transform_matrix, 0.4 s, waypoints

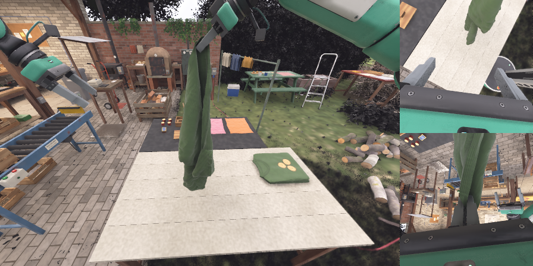R 638 -27 833, 34 67 -67, -94 29 -19, 3. L 574 342 703, 20 -54 -82, -94 -35 1, 110. Base. Head -2 36. Camera 144 -2 861, 81 -3 -59, -4 -100 0
right matrix: -0.068 -0.939 0.337 0.638 -0.688 0.289 0.666 -0.027 -0.722 -0.186 -0.666 0.833; gripper: 0.003
left matrix: 0.292 -0.936 0.196 0.574 -0.768 -0.351 -0.535 0.342 0.570 0.006 -0.821 0.703; gripper: 0.110
base: 0.000 0.000 0.000
head: -0.041 0.629

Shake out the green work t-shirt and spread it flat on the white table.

right matrix: -0.259 -0.935 0.244 0.613 -0.736 0.354 0.577 -0.032 -0.625 -0.030 -0.780 0.841; gripper: 0.000
left matrix: 0.291 -0.936 0.196 0.573 -0.768 -0.351 -0.535 0.342 0.570 0.005 -0.821 0.703
